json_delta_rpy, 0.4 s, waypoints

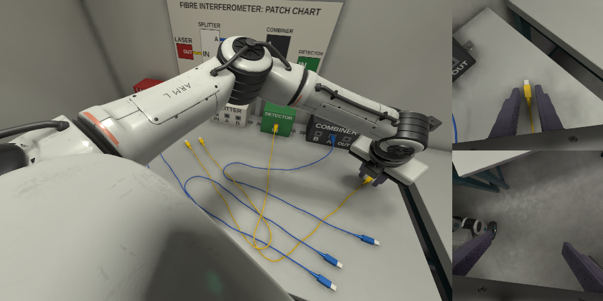R 283 -543 233, 0 0 -100, 0 -100 0, 128. L 645 -11 25, 49 -10 -86, -20 -98 0, 27. Base. Head 45 45. Camera 127 58 453, 50 50 -71, 71 -71 0

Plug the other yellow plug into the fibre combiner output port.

{"left": {"position": {"x": 0.3, "y": 0.0, "z": -7.0}, "rotation": {"roll": -0.1, "pitch": -0.1, "yaw": 0.1}, "grip": 0.00}, "base": {"forward": 0.1, "left": 0.0, "turn_left": 0.0}}
